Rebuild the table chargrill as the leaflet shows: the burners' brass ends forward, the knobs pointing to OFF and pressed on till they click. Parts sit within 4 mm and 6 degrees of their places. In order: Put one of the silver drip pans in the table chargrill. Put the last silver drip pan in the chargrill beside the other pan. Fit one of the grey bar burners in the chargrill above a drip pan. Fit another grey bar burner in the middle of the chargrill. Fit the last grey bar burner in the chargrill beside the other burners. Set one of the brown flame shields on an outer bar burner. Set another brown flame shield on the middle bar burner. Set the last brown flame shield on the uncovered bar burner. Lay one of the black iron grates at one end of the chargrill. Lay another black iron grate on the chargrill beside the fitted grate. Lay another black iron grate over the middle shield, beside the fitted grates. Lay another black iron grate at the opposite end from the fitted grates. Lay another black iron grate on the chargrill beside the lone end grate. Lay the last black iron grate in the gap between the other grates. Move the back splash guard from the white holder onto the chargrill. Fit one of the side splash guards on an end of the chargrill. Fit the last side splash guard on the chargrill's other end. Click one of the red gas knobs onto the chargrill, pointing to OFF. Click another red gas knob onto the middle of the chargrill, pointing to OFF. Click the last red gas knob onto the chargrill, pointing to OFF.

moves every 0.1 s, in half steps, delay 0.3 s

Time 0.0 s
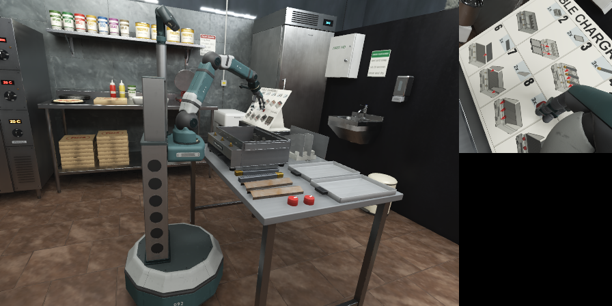C516 R550545681501600499566500575096t515488623i521606624m504606625e474478592

hold
R500498500
R500490500e500490500
R500480500e500480500
R500472500e500472500
R500466500e500466500
R500458500e500460500
R500450498e498458498
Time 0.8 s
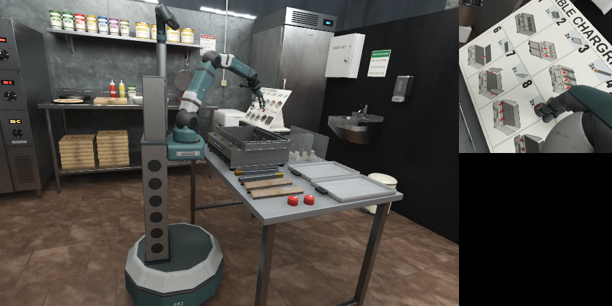C516 R550543681501600500566500575096t515488623i521606624m504606625e474476592

R500448498e498458498
R500456500e500460500
R500460500e500460500
R500460500e500460500
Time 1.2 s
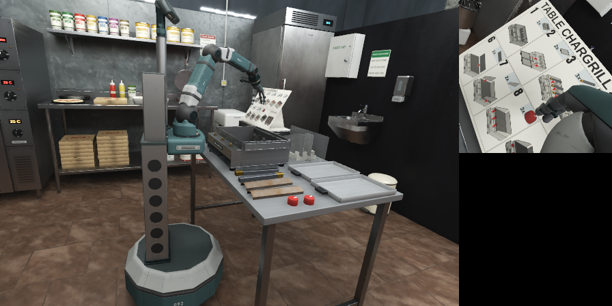C516 R550534681501600499566500575096t515488623i521606624m504606625e474468592

R500462500e500460500
R500460500e500458500
R500458500e500458500
R500458500e500458500
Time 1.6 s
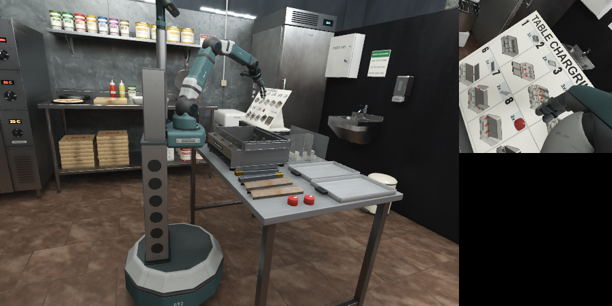C516 R549524681501600499566500575096t515488623i521606624m504606625e474459592

R500458500e500458500
R500460500e500458500
R500458500e500458500
R500458500e500458500
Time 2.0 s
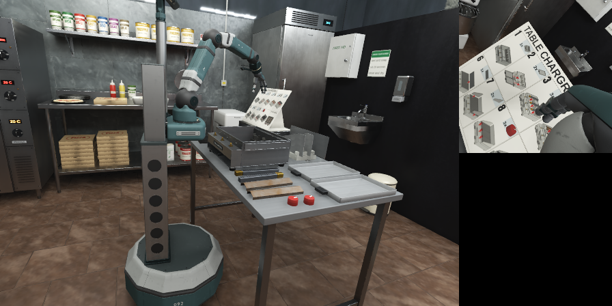C516 R549515681501600500566500575096t515488623i521606624m504606625e474450592

R500458498e500458500
R500460498e500458500
R500458500e500458500
R500458500e500458500
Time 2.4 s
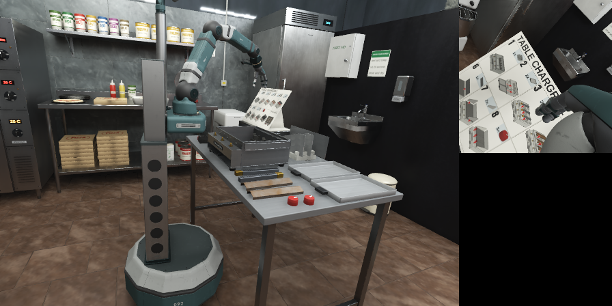C516 R549506681501600500566500575096t515488623i521606624m504606625e474441592

R500458500e500458500
R500458500e500458500
R500458500e500458500
R500458500e500458500
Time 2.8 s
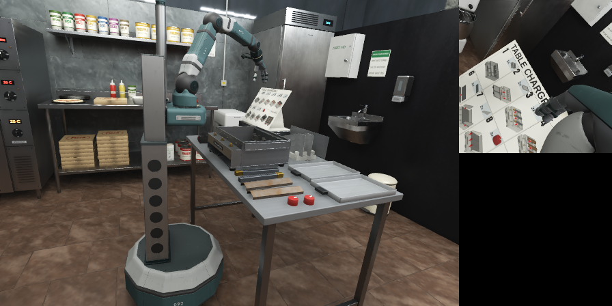C516 R549497681501600499566500575096t515488623i521606624m504606625e474432592

R500458500e500458500
R500458500e500458500
R500460500e500458500
R500466498e500458500
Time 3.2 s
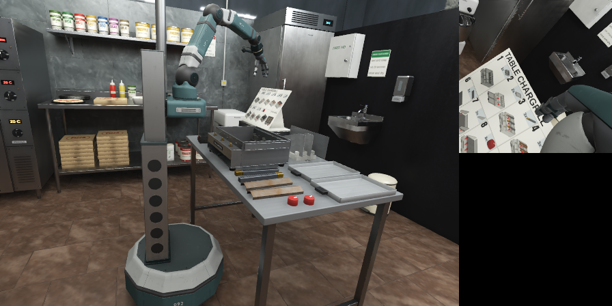C516 R549488681501600499566500575096t515488623i521606624m504606625e474423592

R500474498e500464500
R500482500e500476500
hold
hold
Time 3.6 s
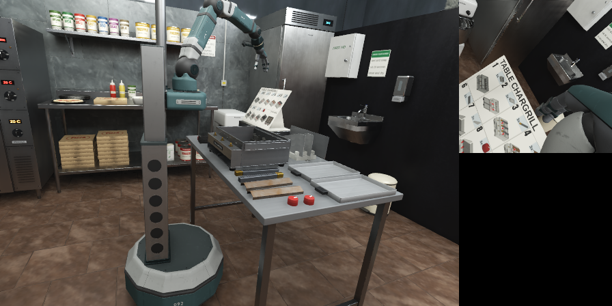C516 R549480681501600499566500575096t515488623i521606624m504606625e474414592

hold
hold
hold
hold
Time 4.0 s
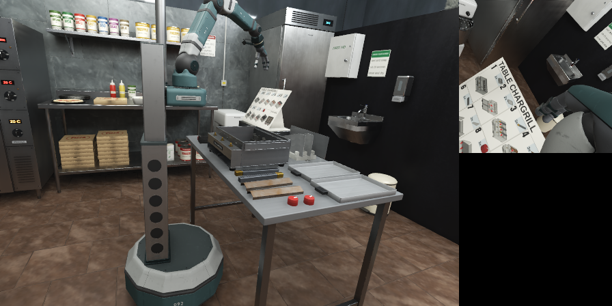C516 R549478681501600499566500575096t515488623i521606624m504606625e474411593

Ri499500500m500495500
Ri497500500m500471496
Ri495500500m501447477
Ri495500500m502448460
Rm502469456
hold
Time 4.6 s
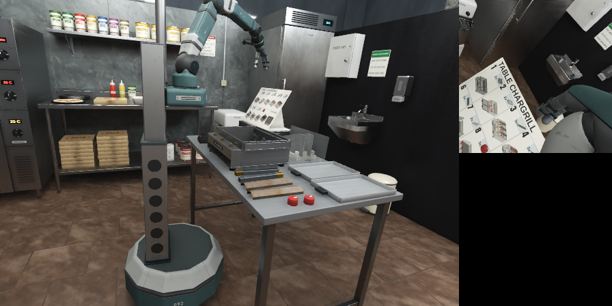C516 R549478681501600500566500575096t515488623i520606624m504596625e474411592

Rm500499489
Rm500500496
hold
hold
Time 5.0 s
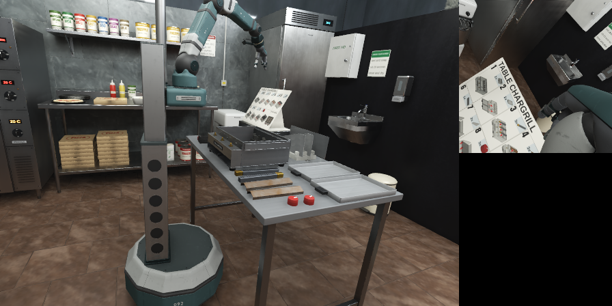C516 R549478681501600500566500575072t515488623i515605624m506544578e474411592

hold
R517508488502506500500t500503501i500498501
R537520474502512502500t500505502i500493502
R559530460504518502500
R572536451506522503500t500506501i500493501
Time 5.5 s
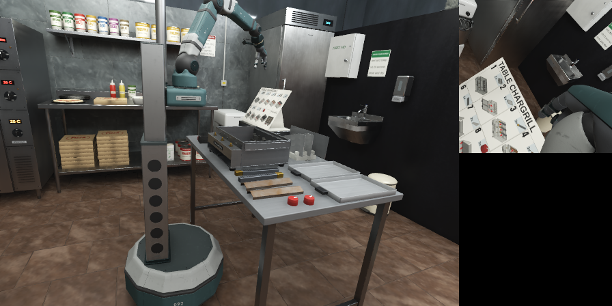C516 R550478681501600500567500575072t515488623i515605624m506544574e474411592

R579542444506526503500t500505500i500495500
R581542440506526501500t500510500i500491500
R583544439508526501500t500510500i500496500
R581542436508526501500t500509500i500496500
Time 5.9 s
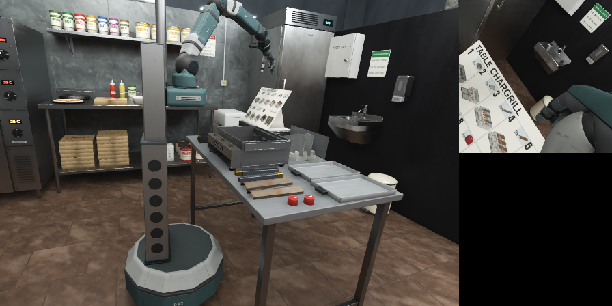C516 R563485672499600503577499564060t515495625i515597626m506544574e479412592

R578542430506524501500t500504500i500497500
R573544425506524501500t500503500
R569544421508526501500i500497500
R565544419508526499500t500508500i500493500m500500499
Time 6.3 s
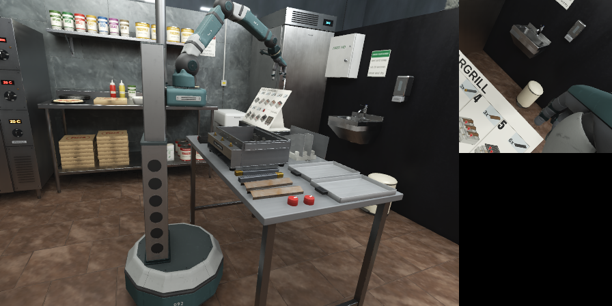C516 R580494660498600509588498548046t515506625i515590626m506544574e487416591

R563542416506524499500t500501500i500498500m500499500
R561544416506524501500t500510499i500490499m500500499
R557542416508526501500t500497500i500502500m500500501
R554542411508526499500
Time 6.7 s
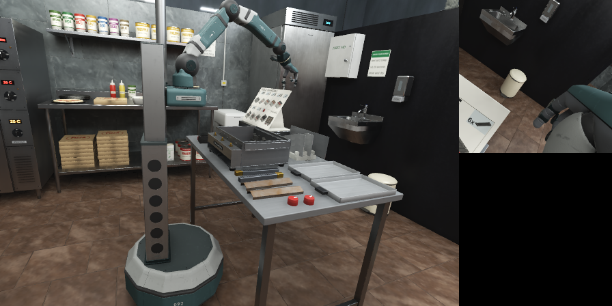C516 R594504644500599514595496530038t515510625i515584626m506544574e494419588

R548542409506524499500
R542544406506524499500
R539544404506524499500
R537542403506524499500
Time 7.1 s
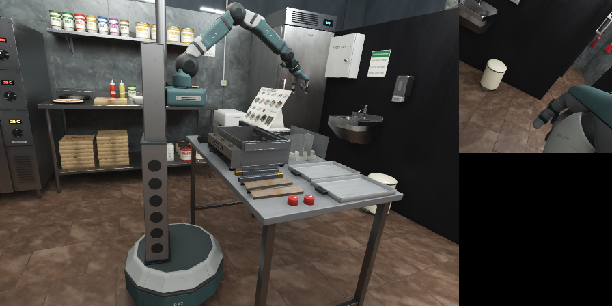C516 R606513627502598519599495511040t515509625i515585626m506544574e502423583

R535544401506524499500
R535542401506524499500
R529542401506524499500
R523542400506524497500
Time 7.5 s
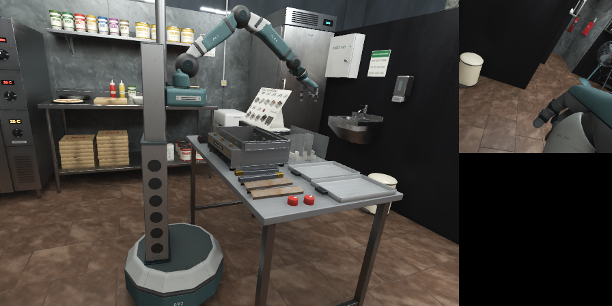C516 R615522607507597523600495493041t515508625i515586626m506544575e508428577

R515542397506524497500
R511544397506524497500
R507542396506524497500
R505542398506524499500
